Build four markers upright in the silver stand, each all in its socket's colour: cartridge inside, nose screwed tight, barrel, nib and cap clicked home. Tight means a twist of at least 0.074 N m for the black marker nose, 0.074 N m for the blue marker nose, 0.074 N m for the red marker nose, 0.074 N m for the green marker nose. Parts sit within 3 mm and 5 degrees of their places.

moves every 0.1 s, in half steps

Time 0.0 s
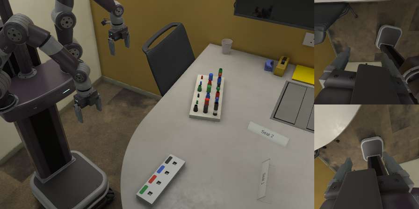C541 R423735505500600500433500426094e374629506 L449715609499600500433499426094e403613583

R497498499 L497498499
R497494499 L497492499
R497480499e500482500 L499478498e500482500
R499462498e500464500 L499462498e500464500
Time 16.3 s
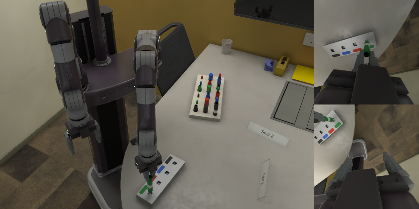C541 R431719444500600500416500446094e418606485 L490761438501600501412501453018e489655488

hold
L501498502
hold
hold
hold
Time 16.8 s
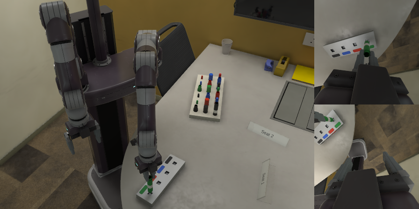C541 R431719444500600500416500446094e418606485 L490761438501600502412501453018e489656488

hold
L499502503
L498510501
L497516499
L500518500498502501500
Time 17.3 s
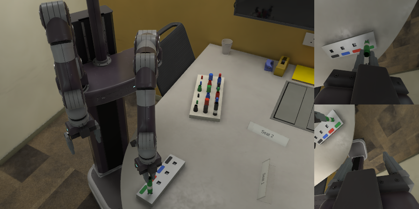C541 R431719445500600500416500446094e418606485 L490763438501600502412501453018e489658487

L501518502
L501512502
L499508503
L499506503
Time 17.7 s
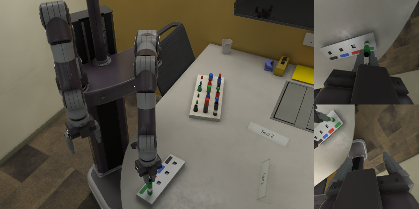C541 R431719445500600500416500446094e418606484 L490766438500600501411501454018e489660487

hold
L501504502
hold
hold
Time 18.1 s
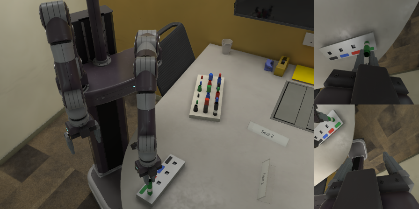C541 R431719445500600500416500446094e418606484 L490766438500600501411501454018e489661487

hold
L499506503
L501512504
L501516504
L499518503
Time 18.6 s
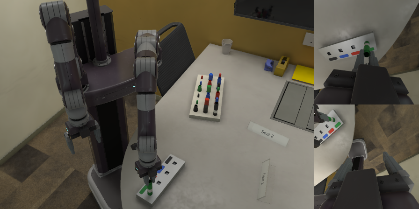C541 R431719445500600500416500446094e418606484 L490767438500600501411501454018e489661486

L499520503
L501526504
L502530503
L502534503
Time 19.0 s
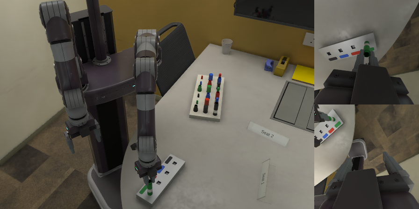C541 R431719445500600500416500446094e419606484 L490767438501600501411501454018e489662486

R502500496 L502536503
L501538504
hold
hold
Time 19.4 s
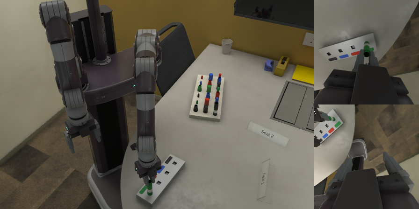C541 R431719445500600500416500446094e419607484 L490767437501600500411501454018e489662486

L502518506
L502500506
L501496504
L501496504503500501524
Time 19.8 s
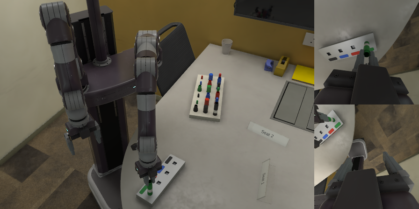C541 R431719444500600500416500446094e418607484 L490767437500600501411501454018e489661486

hold
hold
hold
L501498502500498500500
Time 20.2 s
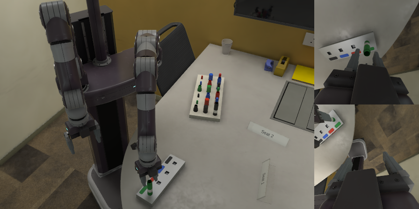C541 R431719445500600500416500446094e418606485 L490767438500600501411501454042e489661486

L501490502500496500500
L502478503500494500488
L513460513500492500500
L528450524500488500500
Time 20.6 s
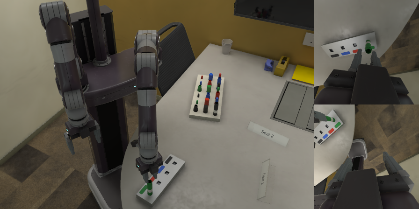C541 R431719444500600500416500446094e418606485 L492761439500600501414501449030e490657487

L552458545500486500500
L573474562500486500500
L582488575500486500500
L584498578500486500500
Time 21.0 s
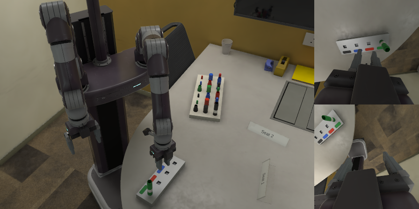C541 R431719444500600500416500446094e418606484 L506757452500600501419500441030e498645493

L582502582500486500500
L580504583502486499500
L579502585502486499500
L578502587502486499500
